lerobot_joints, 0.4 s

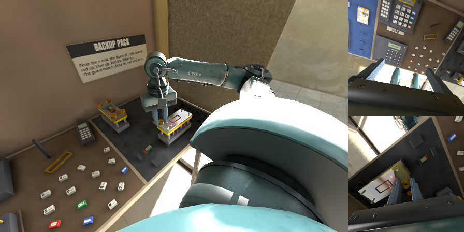R joints 65 79 -56 123 -89 100 69, 355 -344 100, 0 0 -100, 45 90 0, 23. L joints 126 25 -103 82 -58 97 -124, 467 105 283, 0 0 -100, 0 -100 0, 110. Torso joints 262. Base. Head -53 39. Camera 81 -68 439, 47 -62 -63, -80 -61 0
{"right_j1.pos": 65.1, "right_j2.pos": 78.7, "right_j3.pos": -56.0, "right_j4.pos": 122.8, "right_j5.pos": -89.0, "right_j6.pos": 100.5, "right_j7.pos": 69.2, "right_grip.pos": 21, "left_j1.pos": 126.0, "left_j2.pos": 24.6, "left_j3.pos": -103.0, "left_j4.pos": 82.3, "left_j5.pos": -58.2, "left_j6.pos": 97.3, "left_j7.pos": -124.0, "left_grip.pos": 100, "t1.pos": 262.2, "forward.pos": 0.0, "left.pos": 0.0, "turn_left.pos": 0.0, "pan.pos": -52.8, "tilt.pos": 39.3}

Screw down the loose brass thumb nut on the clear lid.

{"right_j1.pos": 69.1, "right_j2.pos": 79.4, "right_j3.pos": -60.3, "right_j4.pos": 123.0, "right_j5.pos": -88.5, "right_j6.pos": 99.4, "right_j7.pos": 121.3, "right_grip.pos": 11, "left_j1.pos": 126.1, "left_j2.pos": 24.6, "left_j3.pos": -102.9, "left_j4.pos": 82.1, "left_j5.pos": -58.2, "left_j6.pos": 97.5, "left_j7.pos": -124.0, "left_grip.pos": 100, "t1.pos": 261.1, "forward.pos": 0.2, "left.pos": 0.0, "turn_left.pos": 0.0, "pan.pos": -52.8, "tilt.pos": 39.3}
